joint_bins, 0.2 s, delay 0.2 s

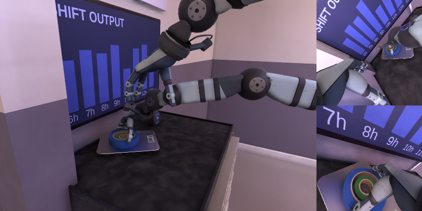R joints 106 -13 10 35 21 -26 39, 761 -68 42, 23 35 -91, 83 -56 0, 81, tips 14 -21 98, 18 97 100, 3 98 101, -11 95 99. L joints 149 10 52 85 58 -24 -15, 555 78 246, 0 0 -100, -100 0 0, 81, tips 13 10 103, 18 -89 104, 3 -89 105, -11 -90 102. Torso joints 745. Camera 352 440 357, 44 -85 -29, -88 -47 2

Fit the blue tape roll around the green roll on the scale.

128 128 128 128 128 128 128 255 128 123 124 128 134 124 128 133 124 128 135 123 128 128 128 128 128 128 128 255 128 128 128 128 128 128 128 128 128 128 128 128 128
